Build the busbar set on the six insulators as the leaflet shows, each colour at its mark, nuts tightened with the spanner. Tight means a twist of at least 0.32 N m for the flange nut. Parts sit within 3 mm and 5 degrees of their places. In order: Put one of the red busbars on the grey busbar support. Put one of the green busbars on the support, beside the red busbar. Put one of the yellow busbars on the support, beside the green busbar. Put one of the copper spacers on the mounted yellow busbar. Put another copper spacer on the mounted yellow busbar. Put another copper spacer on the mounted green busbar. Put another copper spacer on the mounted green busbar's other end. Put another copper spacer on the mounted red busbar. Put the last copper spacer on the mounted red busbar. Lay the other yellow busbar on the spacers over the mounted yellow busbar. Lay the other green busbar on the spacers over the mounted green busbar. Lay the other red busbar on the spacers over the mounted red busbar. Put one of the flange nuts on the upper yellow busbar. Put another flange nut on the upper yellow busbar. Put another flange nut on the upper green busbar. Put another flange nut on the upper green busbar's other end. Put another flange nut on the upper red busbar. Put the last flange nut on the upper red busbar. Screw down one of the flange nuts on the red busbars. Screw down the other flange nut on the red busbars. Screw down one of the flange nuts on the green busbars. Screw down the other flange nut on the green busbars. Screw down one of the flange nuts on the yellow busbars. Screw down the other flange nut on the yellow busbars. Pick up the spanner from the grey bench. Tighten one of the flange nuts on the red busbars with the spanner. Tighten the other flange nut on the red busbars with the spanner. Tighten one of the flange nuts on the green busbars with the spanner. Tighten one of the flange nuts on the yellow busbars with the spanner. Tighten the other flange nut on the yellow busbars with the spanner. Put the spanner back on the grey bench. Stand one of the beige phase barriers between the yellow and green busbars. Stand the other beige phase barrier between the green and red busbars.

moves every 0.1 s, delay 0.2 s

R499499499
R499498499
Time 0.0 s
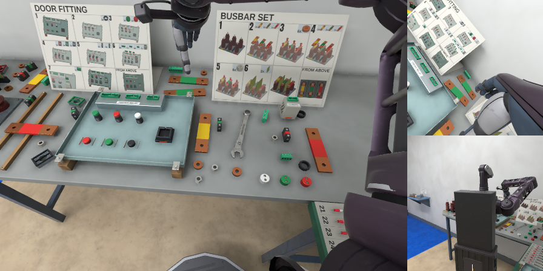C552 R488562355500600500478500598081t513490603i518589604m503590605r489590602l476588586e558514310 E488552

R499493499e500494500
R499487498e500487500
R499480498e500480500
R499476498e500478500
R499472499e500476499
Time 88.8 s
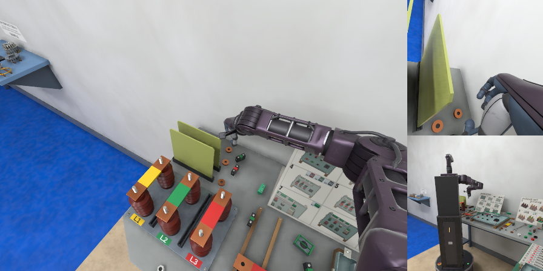C549 R523639366500600500476500597024t513514590i514565591m505536563r492534556l482533550e579581301 E491549

R499536499
R499536499
R499535499e487515499
R499532499e487513499
R499529499e488513498
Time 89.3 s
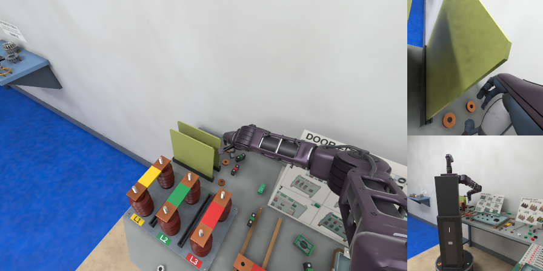C549 R523657366500600500476500597024t513514590i514565591m505536563r492534556l482533550e573589299 E491549

R500518499e492509498
R500507499e497504499
hold
hold
R499506499
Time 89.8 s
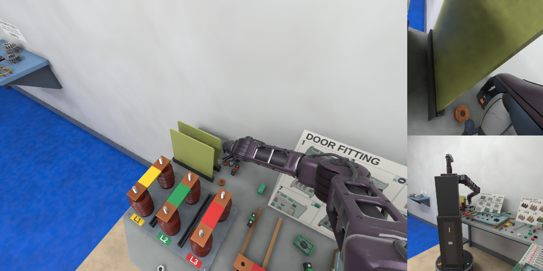C549 R523667366500600500476500597024t513514590i514565591m505536563r492534556l482533550e570593299 E491549

R499514500
R499517500
R499514500
R499511500
R499510499
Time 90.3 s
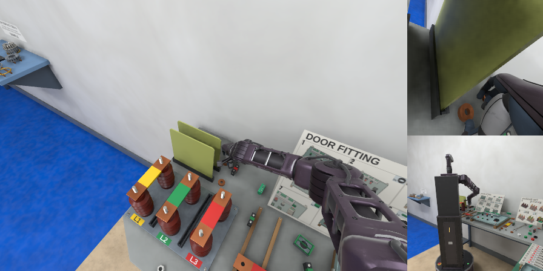C549 R523673366500600500476500597024t513514590i514565591m505536563r492534556l482533550e566596299 E491549

R499507499
hold
hold
hold
Rt500504500i500496500
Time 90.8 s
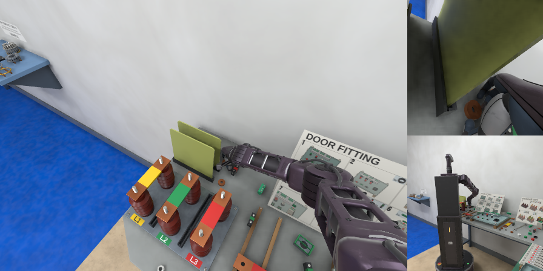C549 R523676366500600500476500597024t513514590i514565591m505536563r492534556l482533550e564597298 E491549

hold
Ri500496501
Rt501502500i501496501
Rt501502500i501495500
Rt501503500i501495500
Rt500503500i500495500
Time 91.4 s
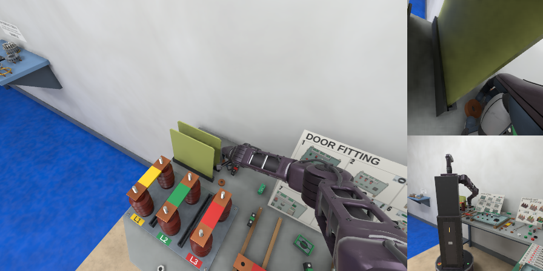C549 R523676366500600500476500597015t514519590i515557592m505536563r492534556l482533550e564597298 E491549

Rt500500499i500498499m500500499l500500499
Rt500503499i501496498m500500498r500500498l500500498
Rt500506498i501494497m500500497
Rm500500497r500500497l501500498
Rt501507498i501493497m500500497l501500498
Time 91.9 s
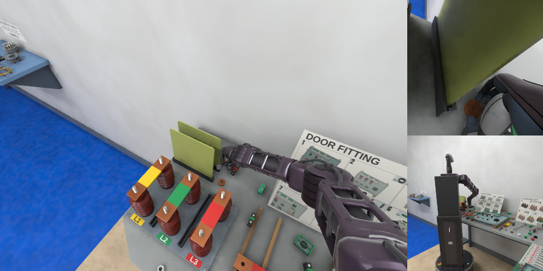C549 R523676366500600500476500597013t514520590i515556591m505537561r492534554l482533549e564597298 E491549

R499497499i501492497m500500497r500500498
R499493499r500500498l500500498
R500489499m500500497r500500498
R500487499
R499480499t500506498m500500498r500500498l500501498
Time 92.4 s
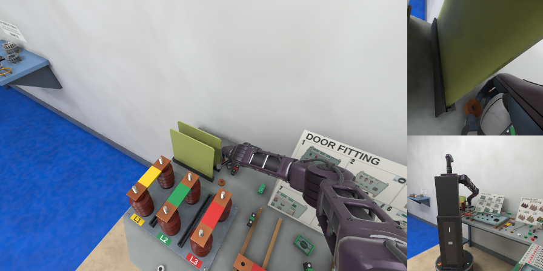C549 R523674366500600500476500597013t514521591i514556592m505537556r492534551l482533546e566596298 E491549

R499469499m500500498r500500498
R499456500e520478505
R499446499t500505498i501493498m500501498r500501499l500501499e522472506
R499440499t500506498i501492497l500501499e521470505
R499437499e519471504
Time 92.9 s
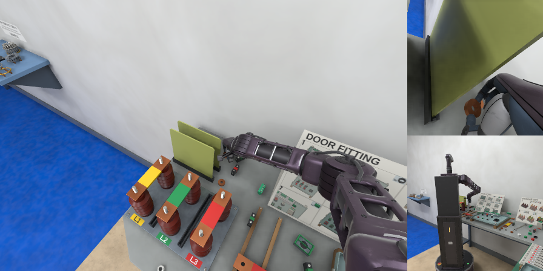C549 R523657366500600500476500597013t514521591i514556592m505537553r492534548l482534544e574588300 E491549

R497440498r499501499e515473504
R494444496500498500500t501506497e511475504
R487452491500495500500e507479504
R479462485500492500500e502484505
R469474479499488500500
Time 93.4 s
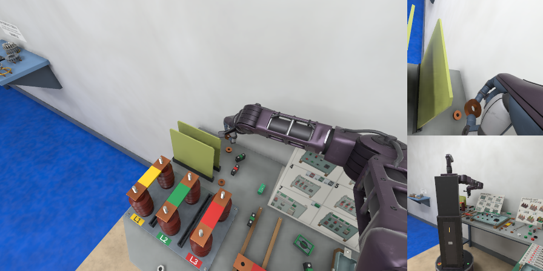C549 R519627364500600501472499596013t514521591i514556592m505538552r491535547l482535543e581575302 E491549

R459484473499484500500
R453492469500481500500t500505498i501493497r500501499
R450496466500480500500t500503499i501495498r500501500
R449497465500479500500t500502499i501496498m500500502r500500501l500500501
R449497465500479500500r500500502l500499501e476501512
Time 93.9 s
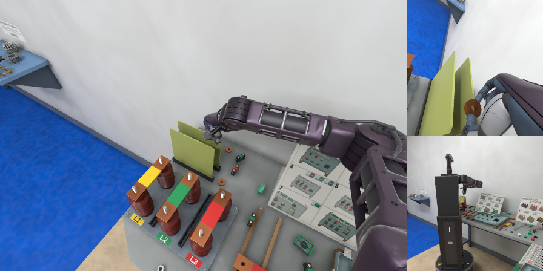C549 R501621352500600500448500585013t514521591i514556592m505538552r491536547l482535543e576574305 E491549

R448497465500479500500m500500502
R448497465500479500500m500500502r500500501l501499501
R448497465500479500500
R448497465500479500500
R449497465499479500500
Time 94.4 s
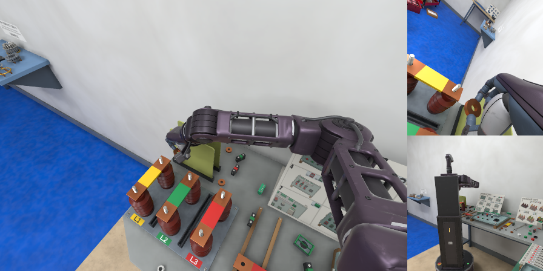C549 R476620335500600501421500561013t514521591i515556592m505538556r491535549l482534545e561575311 E491549

R450497466499479500500e459498508
R453497468500481500500e461495507
R462498474500485501500
R474499482500490501500
R487499491
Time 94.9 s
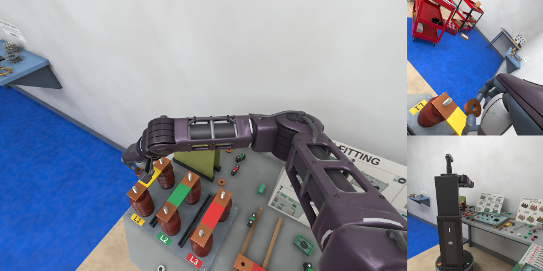C549 R452619318500600500405500530013t514521591i515556592m505538556r491535549l482534545e542574315 E491549

R497499497
R501499499500500500500
hold
R499501499
R498510499
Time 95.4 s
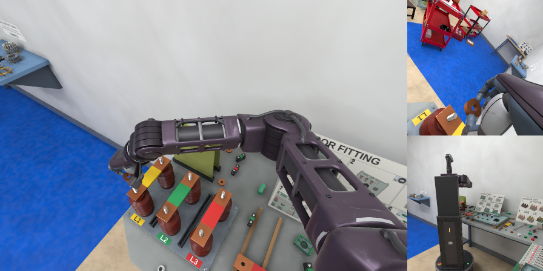C549 R450618317500600500404500528013t514521591i515556592m505538556r491535549l482534545e539575315 E491549

R498520499500500499500
R499525499
R499524499
R499520499
R499515498500500500500
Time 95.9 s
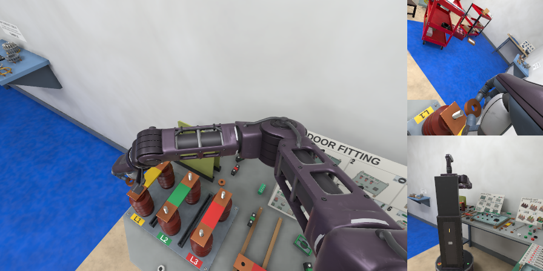C549 R449628317501600500404501528013t514521591i515556592m505538556r491535549l482534545e539580313 E491549

R499508499
hold
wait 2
R500501498
R500503498
R500505499
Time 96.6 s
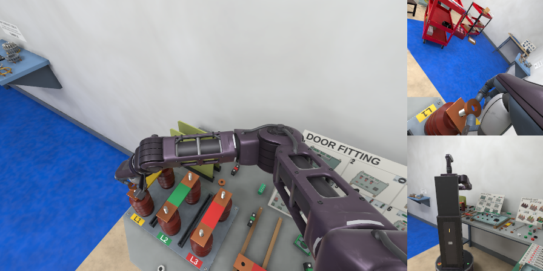C549 R449631317501600500404501528013t514521591i515556592m505538556r491535549l482534545e538582312 E491549

R499506499
R499509499
R499512499
R500513499
R500512499
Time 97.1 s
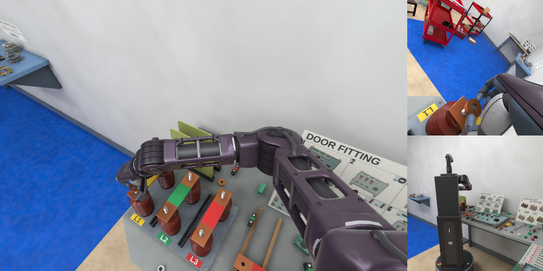C549 R449635317501600500404501528013t514521591i515557592m505538556r491535549l482534545e538584311 E491549

R500508499
hold
hold
hold
hold
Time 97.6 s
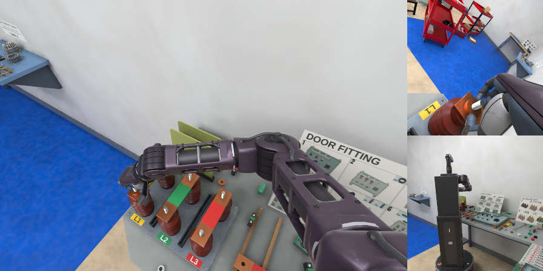C549 R450639317501600500404501528013t514521591i515557592m505538556r491535549l482534545e538586310 E491549

hold
R500500499
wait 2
Rt500501499i500498499
Rt500500501i500499500
R500500499t500498500i500502500
Rt500495500i500504500
Rt499493499i499507499m500500502r500500501l500500501
Rm500499504r500499504l500499502
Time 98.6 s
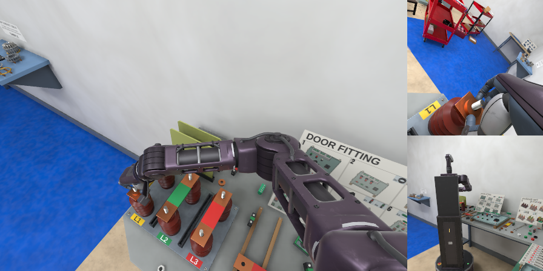C549 R450639317501600500404501528016t514520591i514559592m505538556r491535549l482534545e538586310 E491549

Rt499498500m500499504l500498502
Rm500499504r500499504l501499502
R499494499
R499484499m500500502l501500501
R499472499t501500500r500500501l500500501
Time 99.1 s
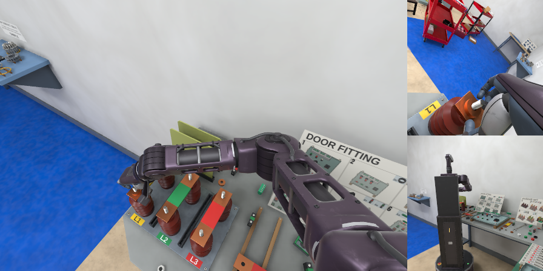C549 R450639317501600500404501528024t513514591i513565591m505536561r492534554l482532548e538586311 E491549

R500462499l500500501e502479509
R500460499l500500501e502475510
R500464499
R499474499500500501500
R499487499l500501501
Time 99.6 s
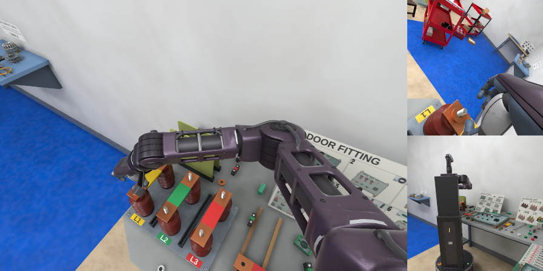C549 R450624317501600500404501528024t514514591i513565591m505536562r492534555l482532549e539576315 E491549

R499496499500500500500
hold
hold
hold
hold
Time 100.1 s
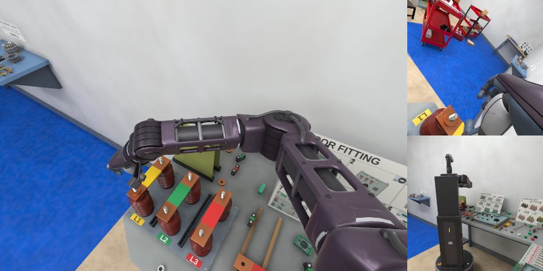C549 R450618317500600500404500528024t514514591i513565591m505536562r492534555l482533550e539575315 E491549

hold
Re500501501
R499499499e500504502
Re500506503
Re500507503
Re500507503
R500500499e500507502
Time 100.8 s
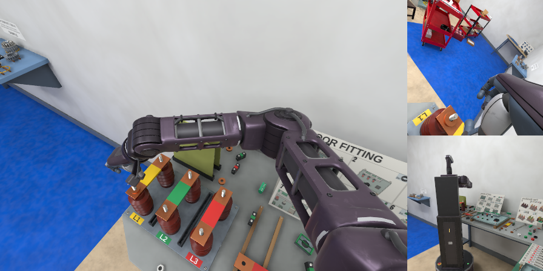C549 R449613317500600500404500528024t514514591i513565591m505536562r492534555l482533550e539572316 E491549

Re500506502
hold
hold
R499500499
hold
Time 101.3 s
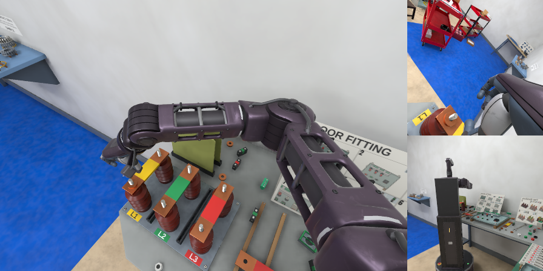C549 R450608317500600500404500528024t514514591i513565591m505536562r492534555l482533550e539568317 E491549

hold
hold
R511500508501502500500
R523499519502504499500
R535499528503507499500
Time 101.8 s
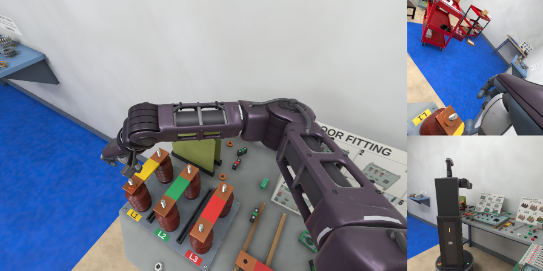C549 R451608318500600500404500529024t514514591i513565591m505536562r492534555l482533550e540569317 E491549

R539498532503508499500
R542499534503508499500
R541499534503508498500
R541499534503508498500
R541498535503508498500
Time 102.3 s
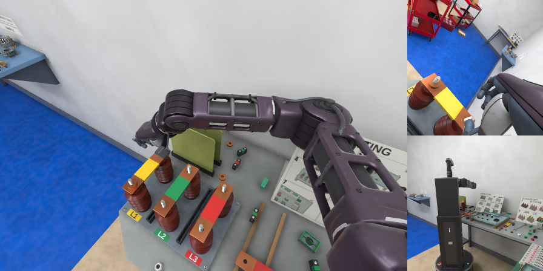C549 R470608334502600505409500541024t514514591i513565591m505536562r492534555l482533550e557567315 E491549

R541498535503508498500
R541499534503508498500e525493492
R541499534503508498500e523493492
R542499535503508498500e520495492
R541498535503508498500e516495493
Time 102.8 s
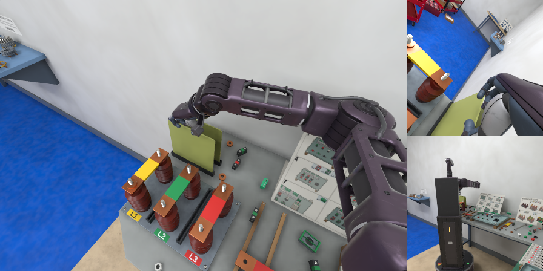C549 R493606354506599509416500554024t514514591i513565591m505536562r492534555l482533550e570564311 E491549

R541499534503508498500
R541499534503509497500
R541499534503508498500
R541498534503508498500
R539499533503508498500
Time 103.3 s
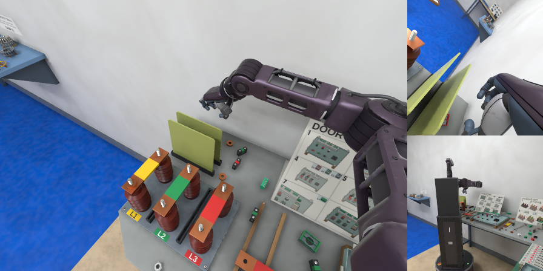C549 R512606370511599512424500565024t514514591i513565591m505536562r492534555l482533550e577562308 E491549

R532498527503507498500
R524498521502505498500
R513499511
R505499503501501499500
hold
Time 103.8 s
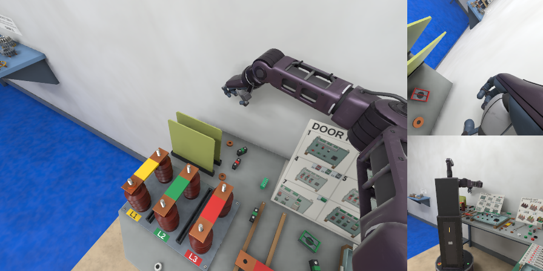C549 R527606383515598514430500572024t514514591i513565591m505536562r492534555l482533550e577562307 E491549

hold
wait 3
R498499499
hold
R498499499
hold
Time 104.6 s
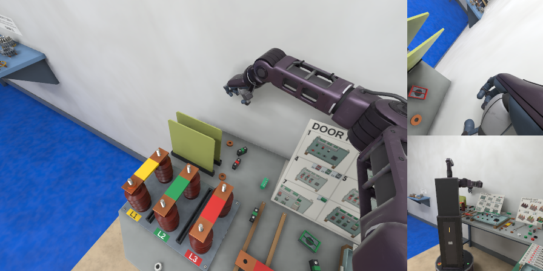C549 R527606383515598515430500572024t514514591i513565591m505536562r492534555l482533550e577562307 E491549

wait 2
Re501495500
Re501488501
Re502484500
Re500485502
hold
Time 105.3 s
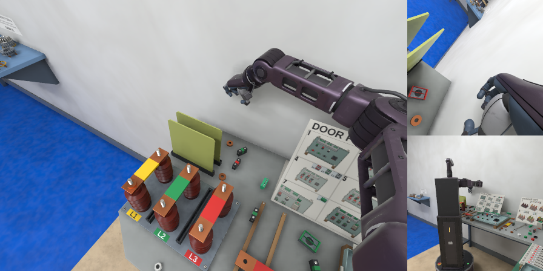C549 R527606383515598515430500572024t514514591i513565591m505536562r492534555l482533550e577558308 E491549

hold
hold
R499502499
R499513498
R499525499
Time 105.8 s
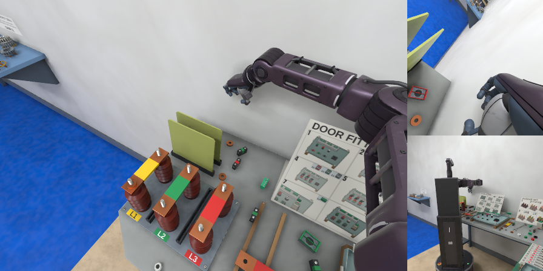C549 R527606383515598515430500572024t514514591i513565591m505536562r492534555l482533550e577556308 E491549

R499533499
R499536499e495514501
R499536498
R499536498
R499537499
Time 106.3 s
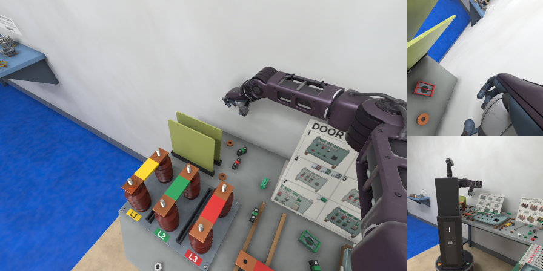C549 R527622383515598515430500572024t514514591i513565591m505536562r492534555l482533550e575563308 E491549

R499536499
R499536499
R500536499
R499537499
R499536499
